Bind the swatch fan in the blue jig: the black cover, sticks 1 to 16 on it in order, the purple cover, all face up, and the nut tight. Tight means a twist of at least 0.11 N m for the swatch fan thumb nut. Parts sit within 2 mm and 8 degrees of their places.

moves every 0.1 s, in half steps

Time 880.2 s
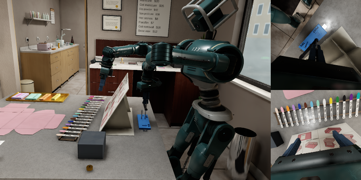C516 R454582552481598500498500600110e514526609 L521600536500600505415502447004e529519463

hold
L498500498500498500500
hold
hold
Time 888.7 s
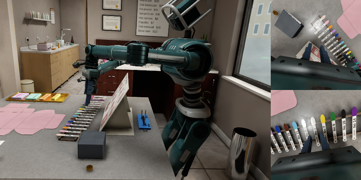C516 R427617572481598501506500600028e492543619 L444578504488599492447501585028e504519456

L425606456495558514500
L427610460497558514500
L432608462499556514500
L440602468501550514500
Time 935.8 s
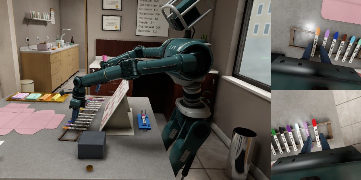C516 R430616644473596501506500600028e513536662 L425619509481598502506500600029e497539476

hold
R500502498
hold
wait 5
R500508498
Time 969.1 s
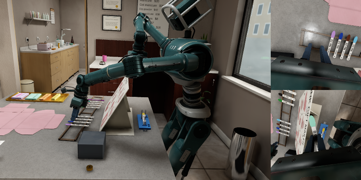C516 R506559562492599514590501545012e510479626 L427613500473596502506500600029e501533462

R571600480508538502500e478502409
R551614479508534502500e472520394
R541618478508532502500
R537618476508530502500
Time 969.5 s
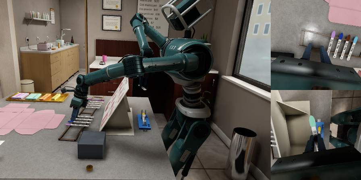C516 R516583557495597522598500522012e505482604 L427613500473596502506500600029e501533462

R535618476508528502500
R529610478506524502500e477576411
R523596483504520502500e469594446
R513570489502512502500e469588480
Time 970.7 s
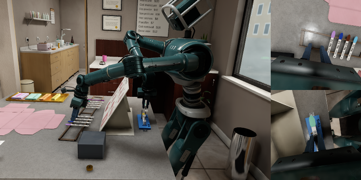C516 R521610550499596528600500504012e495509586 L427613500473596502506500600029e501533462

R492510474e494532496
R495510480e496524496
R497510486e496522498
R498510494e492522508
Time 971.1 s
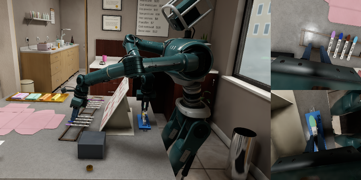C516 R520613546499596528600500505012e494515585 L427613500473596502506500600029e501533462

R498508498e493520510
R500508500
R500506500
R500508500
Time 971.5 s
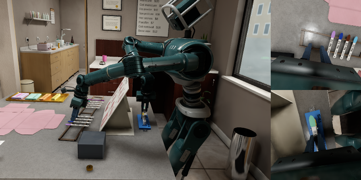C516 R520614546499596528600500504012e493518586 L427613500473596502506500600029e501533462

R500510500
R500512500
R500508500
R500504500
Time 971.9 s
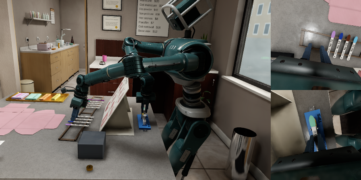C516 R520616546499596528600500504012e493520585 L427613500473596502506500600029e501533462

hold
hold
hold
R500506500e498510502
R500514500e496526506
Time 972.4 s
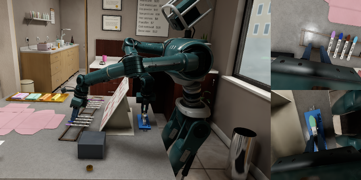C516 R520617546499596528600500505012e493520585 L427613500473596502506500600029e501533462

R500526500e495542510
R500532500 Le498496502
R500530502e498532500
R500524502e498528504
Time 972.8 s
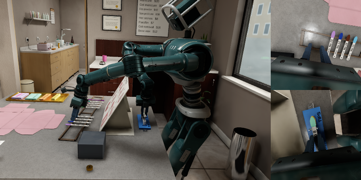C516 R520621546498596528600500504013e492527587 L427613500473596502506500600029e501532462

R500520502
R500520502500500498516
hold
hold
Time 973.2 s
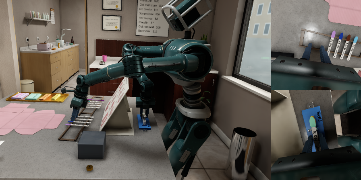C516 R520623546499596528600500504023e492530587 L427613500473596502506500600029e501533462

hold
R500496500
R500484500
R498466502
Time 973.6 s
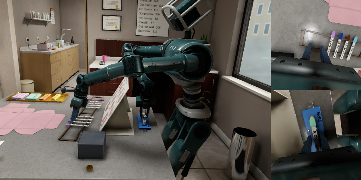C516 R520621546499596528600500504029e492529587 L427613500473596502506500600029e501533462

R498438504500498500500
R499412512500494500500
R498396536498484500500
R498390560498474500500
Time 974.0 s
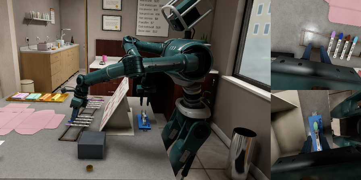C516 R520603551497596526599500512029e491517594 L427613500473596502506500600029e501533462

R498390574498468500500
R497390578498466498500
R493394579500464498500
R485394577500462498500
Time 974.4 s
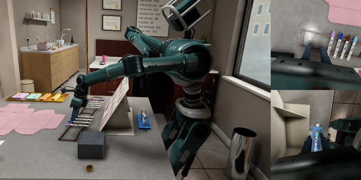C516 R519580567491597523593500537029e495501616 L427613500473596502506500600029e501533462

R464398572500460500500
R440406564502458500500e551468621
R409420552504458500500e546488601
R388438537504458502500e535506576
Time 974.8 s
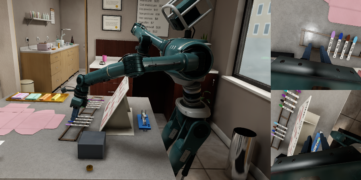C516 R505561580484597520578500562029e505495641 L427613500473596502506500600029e501532462

R373462526504458502500e519520551
R365480520502460502500e508526532
R367510518502462500500e495534520
R373538516500462500500e489542511
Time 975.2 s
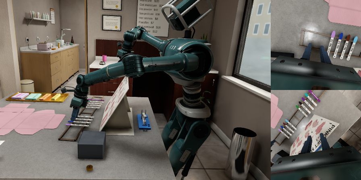C516 R478559584479597515557499582029e508500649 L427613500473596502506500600029e501532462

R385568513498464498500e482550503
R397588512496468494500
R405600512496470492500
R409606512496472492500
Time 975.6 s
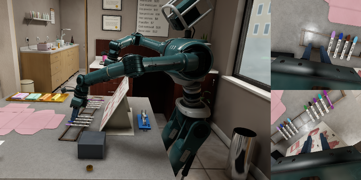C516 R457576588481598508537500593029e504511649 L427613500473596502506500600029e501532463

R412606509498472494500
R414606509498472492500
R413608511498472492500
R415606511498472492500
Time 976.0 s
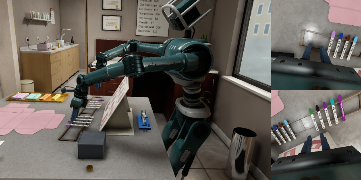C516 R438598591486599503518500598029e498524642 L427613500473596502506500600029e501532463

R424602509498474494500
R438592506500480496500
R462572502500488498500
R484548499
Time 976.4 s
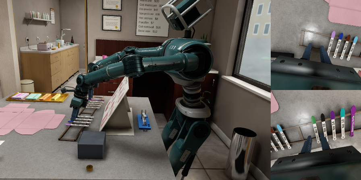C516 R428613592490599501506500600029e494536631 L427613500473596502506500600029e501532463

R498526498
hold
hold
hold
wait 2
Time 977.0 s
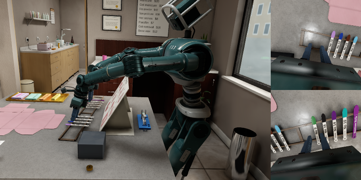C516 R428616592489599501506500600029e494538630 L427613500473596502506500600029e501532463

R500508500
R500518500
R500534500
R498544500
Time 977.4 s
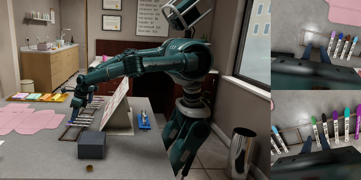C516 R428621592489599501506500600029e494540629 L427613500473596502506500600029e501532463

R500550500
R500546500500498500500
R500536500
R500522500
